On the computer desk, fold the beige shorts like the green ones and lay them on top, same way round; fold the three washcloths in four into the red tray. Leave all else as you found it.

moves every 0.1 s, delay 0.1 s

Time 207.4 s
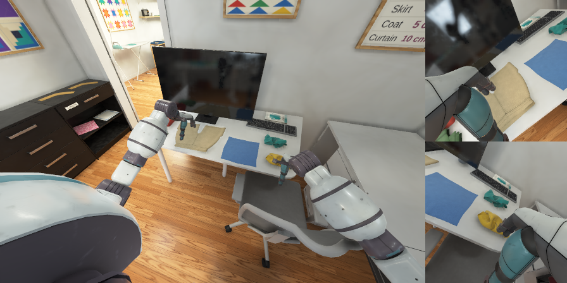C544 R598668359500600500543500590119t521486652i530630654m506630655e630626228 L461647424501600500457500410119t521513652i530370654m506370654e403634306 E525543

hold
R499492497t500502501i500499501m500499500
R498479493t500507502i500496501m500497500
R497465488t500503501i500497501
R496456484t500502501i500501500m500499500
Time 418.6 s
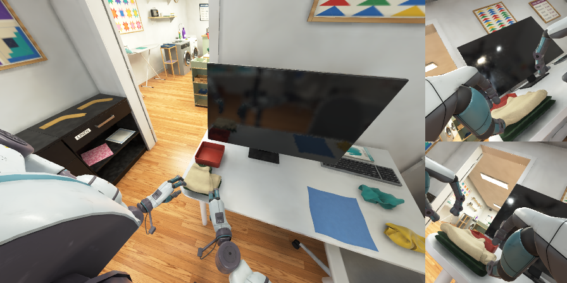C544 R505679323491569572491428569038t522529654i530587655m506587655e591657179 L458677341543572554455569444036t521470653i530414654m506414654e351566303 E525543

R534475484487495498500 L505471499488501509500t500501500i500499500m500499500
R534479485487495498500i500501500m500501500 L505475501489501509500t500502500i500498500m500498500
R534482487488495497500 L506478502490501508500
R532485491489495497500t500499500i500501500m500501500e550466516 L507481505492502507500t500502500
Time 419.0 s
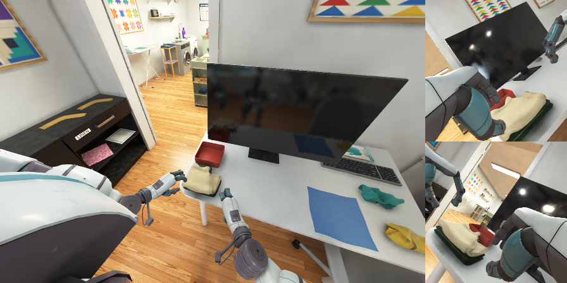C544 R519670316489581558484441579040t522528654i530588655m506588655e616644185 L460667340533585542446553435039t521472653i530412654m506412654e344554294 E525543

R530488494490496498500e545465516 L507484506493502506500m500499500
R526489497491496498500i500501500e546460524 L506486507494501505500i500499500
R519491500494497499500e545457533 L505489505495501504500
R513496500495498499500e540457537 L503494504496501503500
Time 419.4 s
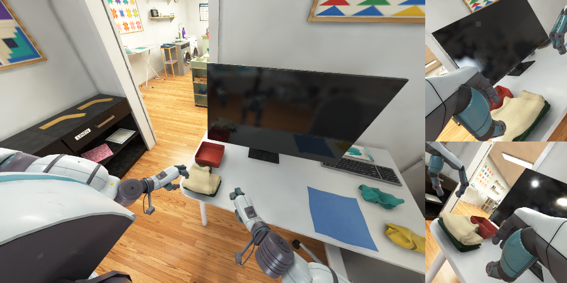C544 R530665313489588547477452585041t521527654i530589655m506589655e634628194 L462660342527591532441542431042t521473653i530411654m506411654e342551291 E525543

R510498500496499499500e535457537 L503496504497501502500
R510495501497498499500e531454538 L503495504498500502500
R511497499497498499500e529452537 L503496504498500502500
R510498499496499500500e525452537 L503496503498500502500
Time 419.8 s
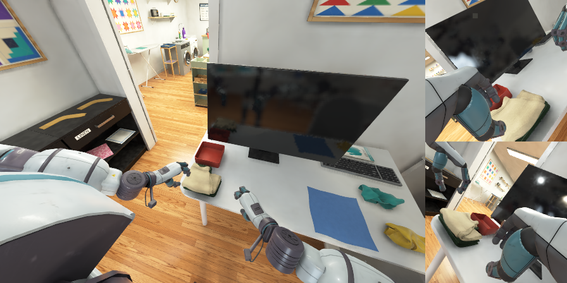C544 R535664313489590543474456586041t521527654i530589655m506589655e647611208 L463658343524593528439537430042t521473653i530411654m506411654e343550291 E525543

R510497500496499500500e521451537 L503495504498501502500
R511496501496498499500t500499500m500501500e518449537 L503495504498501502500m500499500
R511497500496498499500e515448537 L502497504497500502500
R512497501496499499500e512446537 L503496504497500502500
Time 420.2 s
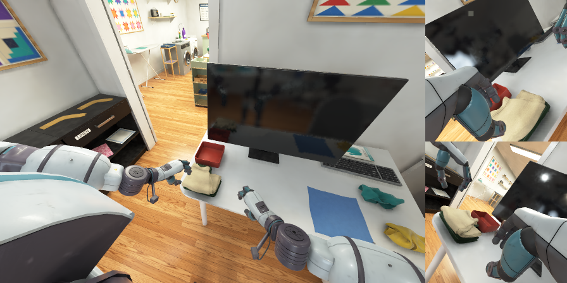C544 R539662312489592539472460587042t521527654i530589655m506589655e655591222 L464657344521594525437533430042t521473653i530411654m506410654e343550291 E525543

R512497501496499499500e508446536 L504495505498500502500
R512497501496498499500e504448533 L504495505498501502500
R511497501496498499500e502451530 L504497505498501502500
R511497502496498498500e500454527 L504495506498500502500
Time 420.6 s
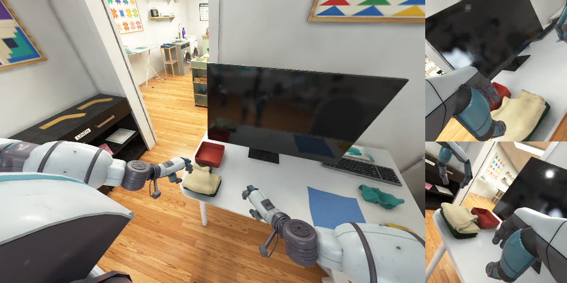C544 R544661312489593534470464588042t521527654i530589655m506590655e657571235 L466655346519596522436529429042t521473653i530411654m506410654e343550292 E525543

R512497501496499498500t500501500i500499500m500499500e498456525 L504496505497500502500
R515497501495498498500t500499500i500501500m500500499e496450525 L505495507497501503500t501501500
R520496502494498498500e493440526 L507494509496501504500
R524495504493497498500m500501500e490436525 L509492511495501504500
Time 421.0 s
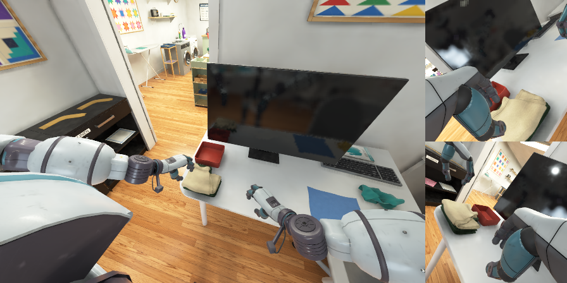C544 R549660312490595529467469589042t521527654i530589655m506589654e656551244 L467653348516597518434524429043t521473653i530411654m506410654e344551294 E525543

R526496505493497498500e491445515 L509493512495501504500
R525498504494497499500e498465500 L509494512495501504500
R519498503 L508494509496501503500
R510501500498499500500 L504498504498500502500
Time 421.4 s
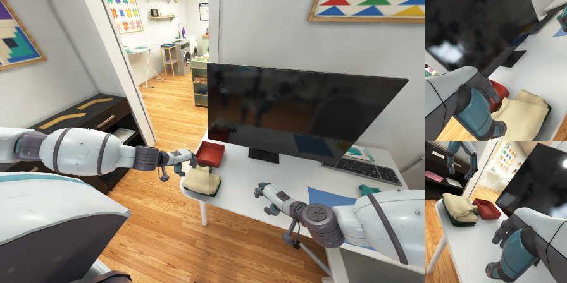C544 R559659314491597522464476590044t521526654i530590655m506590655e655537246 L471651352511599512432516428043t522474653i530411654m506410654e346552297 E525543

hold
hold
L499500500
hold
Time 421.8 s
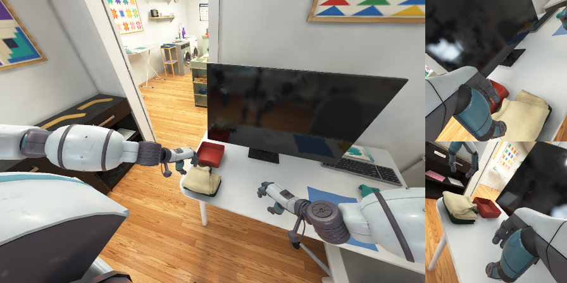C544 R561659314491597521463477590044t521526654i530590655m506590655e655535245 L471650353509599510432514428043t522474653i530411654m506410654e347553299 E525543

hold
hold
L501499500
hold
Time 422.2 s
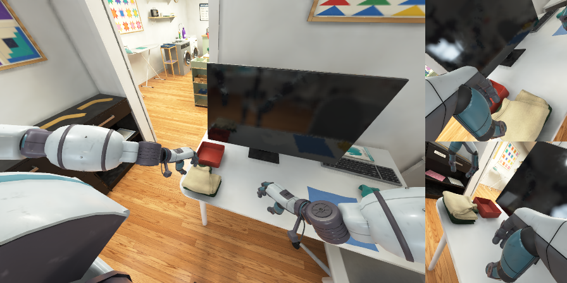C544 R561659314491597521463478590044t521526654i530590655m506590655e655535245 L471650353509599510432514428043t522474653i530411654m506410654e347553299 E525543

hold
hold
hold
B505497498
B516490492
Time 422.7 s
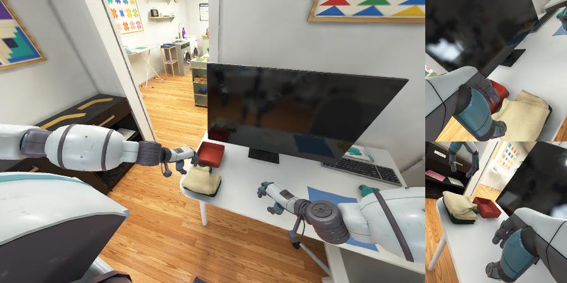C544 R561659314491597521463478590044t521526654i530590655m506590655e655535246 L472650353509599510432514428043t522474653i530411654m506410654e348553300 E525543

B529482485
R505502503 B537478480
B536478481
L503501502 B526484486
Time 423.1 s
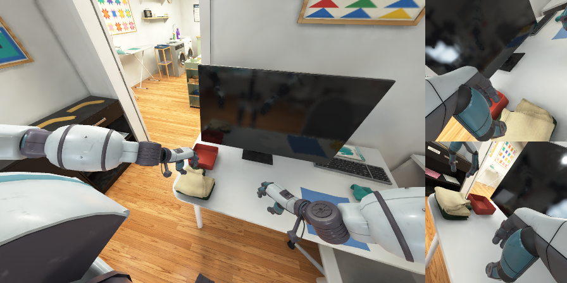C544 R561659314491597521463478590044t521526654i530590655m506590655e657535246 L472650353509599510432514428043t522474653i530411654m506410654e350553302 E525543

hold
hold
hold
hold
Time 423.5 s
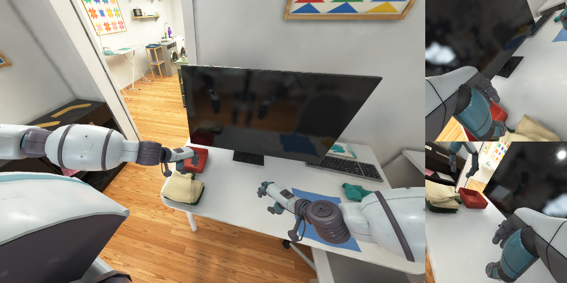C544 R561659314490597521463477590044t521526654i530590655m506590655e654535245 L471650353509599510432513428043t522474653i530410654m506410654e347553299 E525543

R503503502500500500500
hold
hold
hold
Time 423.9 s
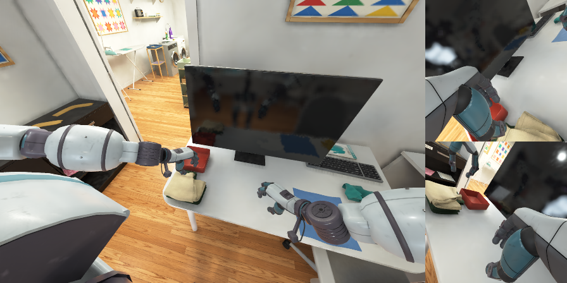C544 R561659313491597521463477590044t521526654i530590655m506590655e654535244 L471650353509599510432513428043t522474653i530410654m506410654e346553298 E525543

hold
hold
hold
E488502
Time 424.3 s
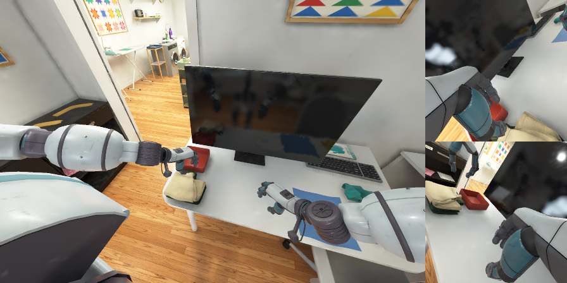C544 R561659314491597521463477590044t521526654i530590655m506590655e656535246 L472650353509599510432514428043t522474653i530410654m506410654e348553300 E525543

E461507
R500499500 L500499500 E428512
E402517
E396518
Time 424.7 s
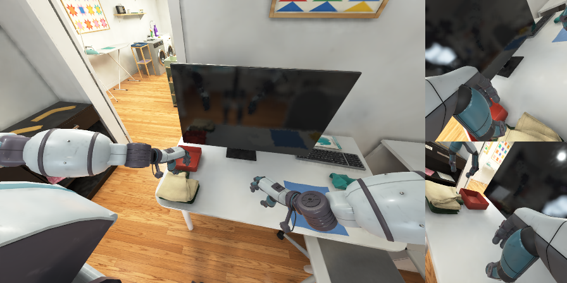C546 R545658323487597519448477583044t521526654i530590655m506590655e649534270 L450649347507599511445514418043t522474653i530410654m506410654e336552273 E516544

E413515
E445509
hold
hold
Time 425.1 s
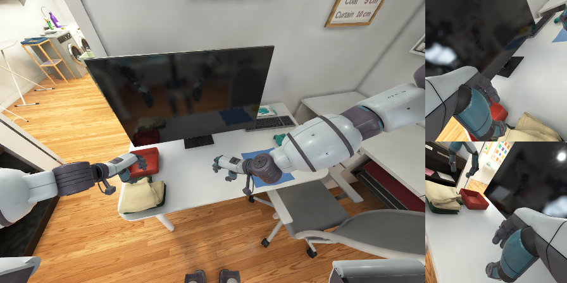C549 R509656332482597514424477561044t521526654i530590655m506590655e624533318 L411648323503599513476514404043t522474653i530410654m506410654e329550215 E496548

hold
hold
hold
hold
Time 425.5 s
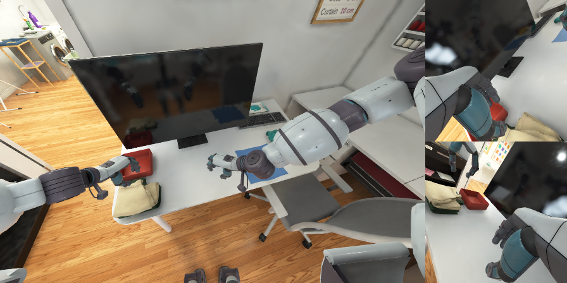C549 R507656332482597513423477559044t521526654i530590655m506590655e623533320 L410647321503599513478514403043t522474653i530410654m506410654e329550212 E495548

R504498507500498500500 L510499501500502500500
R508499514500496499500e508495494 L521500501500505500500
R513501522500494498500e510495492 L532503501500507500500
R515505526499492498500e509496492 L539507501500508501500
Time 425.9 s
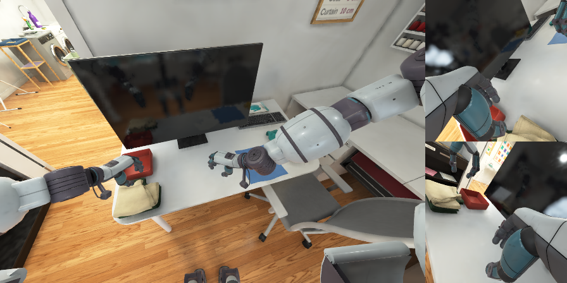C549 R510656337482598512419478555044t521526654i530590655m506590655e625531318 L417648322504599513472514405043t522474653i530410654m506410654e330553217 E495548

R517505530499491498500e508495493 L545507502499510501500
R517505531499491498500e506496495 L548508502499511501500
R517507530499491498500e503498498 L548510502499511500500
R517506530499491498500e501498499 L549509503499511500500
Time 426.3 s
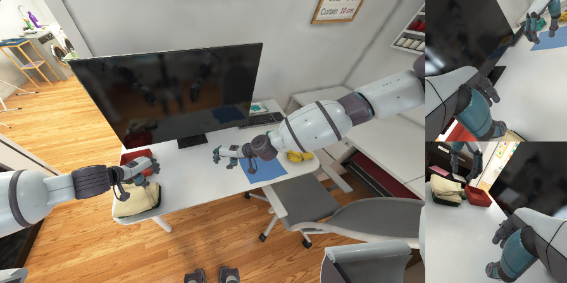C549 R516659349484598509412481544044t521526654i530590655m506590655e627530316 L436651322504599511459512410043t522474653i530410654m506410654e332560232 E495548

R517506529499490497500e502502499 L548508504499511500500
R516508527499490497500 L548510503499511500500
R515508526499491498500e509520496 L548511503499510500500
R515507526499491498500e511526493 L549510504500511500500
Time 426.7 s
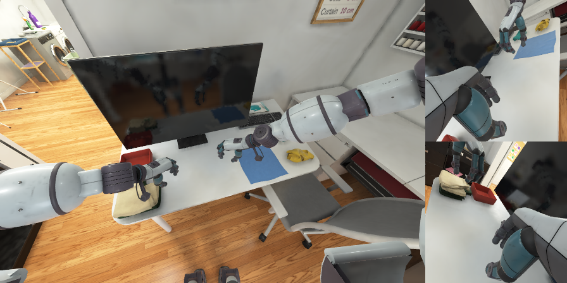C549 R523661360486599506406485532044t521526654i530590655m506590655e629534315 L455655323505599509446511417043t522474653i530410654m506410654e338569249 E495548

R515508525499491497500e512530492 L549510505500511500500
R514508523500490498500 L548511505499511500500e525515545
R514509521500490498500e507533494 L547512505499510500500e527515545
R513508521500491498500e503530496 L547511507500511500500
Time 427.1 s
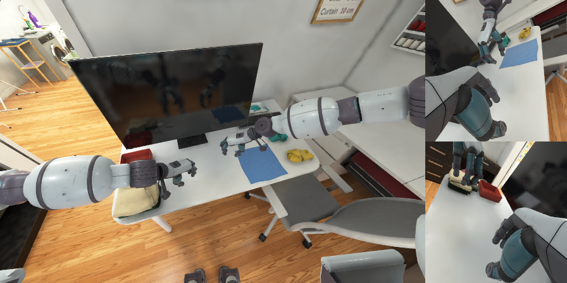C549 R529665370489599503402489519044t521526654i530590655m506590655e633547312 L475660325506600507433509426043t522474653i530410654m506410654e348576268 E495548

R512509520499492498500 L547511507500510500500
R512510519499492498500 L547511508499510500500
R511509518500493498500 L547512507499509500500
R510510517501493498500 L547513507500509500500e537512538
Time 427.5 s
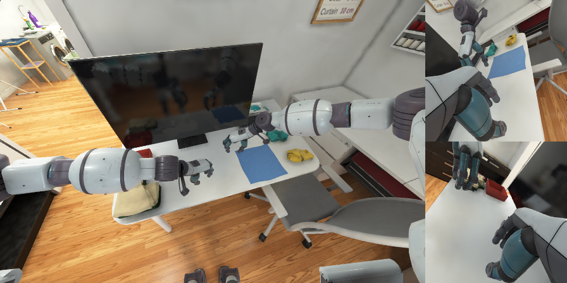C549 R534669377492600501401492507044t521526654i530590655m506590655e632555313 L494665328506600506424508436043t522474653i530410654m506410654e361582285 E495548

R510510517501494498500 L547513507500508500500
R510510516500493499500 L547513508500508500500
R510511516500493499500 L546513510500509501500
R510511516500494498500 L546514510500509501500e543505532
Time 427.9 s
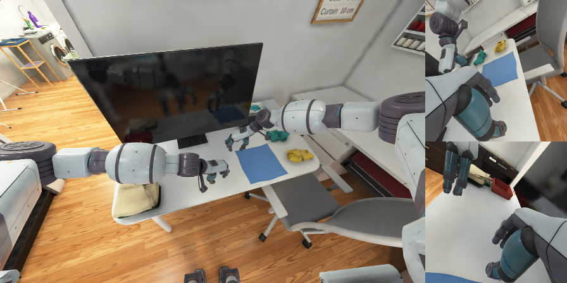C549 R539673384494600500400494498044t521526654i530590655m506590655e628561315 L513670331506600504416507446043t522474653i530410654m506410654e378586299 E495548

R509512515501494498500 L546514510500509500500e544503530
R509511514501493498500 L546514510500508500500e545503527
R509513512500493498500 L545515511500508500500e546502525
R508512512500493498500 L546515511500508500500e548500524
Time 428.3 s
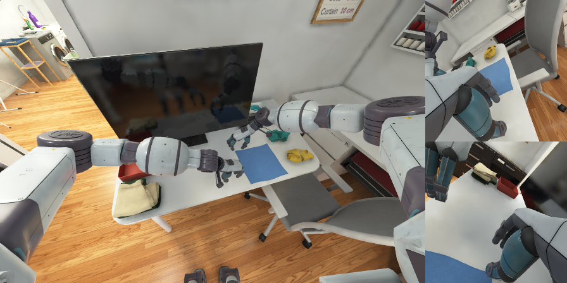C549 R542677389496600500401496489044t521526654i530590655m506590655e624564317 L530675335505600504411506455043t522474653i530410654m506410654e392587309 E495548

R508512512500494498500 L546515512500509500500
R507513511501494498500 L545515512500509500500
R507513510501494498500e485507509 L542515511500508500500
R505512508500494498500 L539514510500507500500
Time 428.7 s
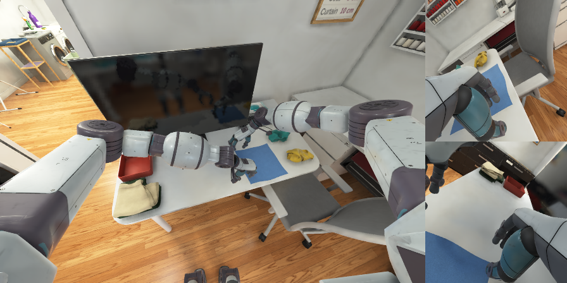C549 R545683394498600500402498479044t521526654i530590655m506590655e616570321 L550683340505600502406505468043t522474653i530410654m506410654e417585320 E495548

R504509506500495498500 L532511509500506500500
R503506504500496499500 L524508508500504500500e532493509
R502504502 L513505505
L505502501501501500500
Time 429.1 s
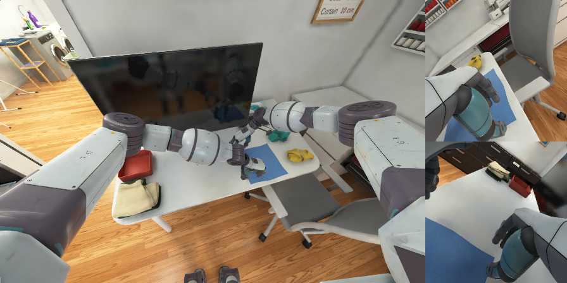C549 R547686396499600500403499474044t521526654i530590655m506590655e612572323 L561686344505600502404505474043t522474653i530410654m506410654e431583324 E495548

hold
hold
hold
hold
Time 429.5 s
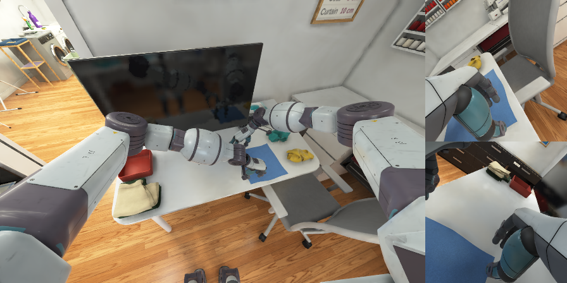C549 R547686396500600500403500474044t521526654i530590655m506590655e613572323 L561686344505600502404505474043t522474653i530410654m506410654e431583324 E495548

R501501500 L500501500
R501501499 L500501499
L500501499
hold
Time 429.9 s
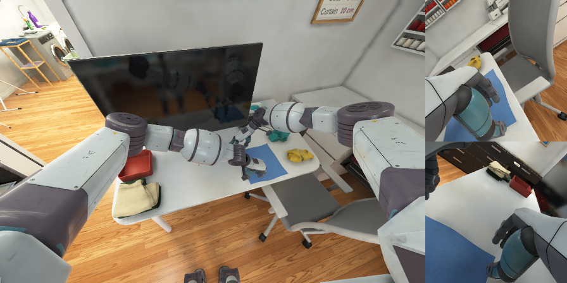C549 R547687396500600500403500474044t521526654i530590655m506590655e613572323 L561687343505600502404505474043t522474653i530410654m506410654e431584324 E495548

hold
hold
R499507501 L500507500
R498514501 L500513501
R498518500 L499517500
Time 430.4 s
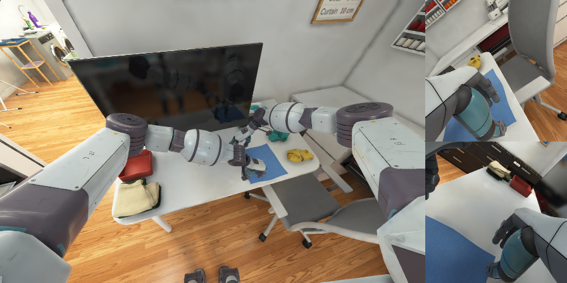C549 R547689396500600500403500474044t521526654i530590655m506590655e611574324 L561689343505600502404505474043t522474653i530410654m506410654e431585324 E495548

R499517500 L499515502
R498515501 L500515501
R498516499e491508502 L500514500
R498511499 L500510500
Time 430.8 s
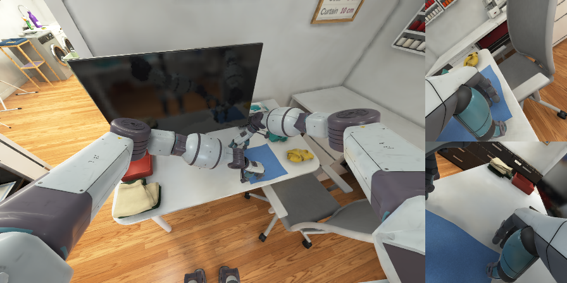C549 R546696396500600500403500474044t521526654i530590655m506590655e608579324 L561695344505600502404505474043t522474653i530410654m506410654e433589323 E495548

hold
Lt499500500
hold
Rt500503500i500497500m500498500 Lt500498500i500501500m500502500
Rt501504499i500497499 Lt500497500m500501500
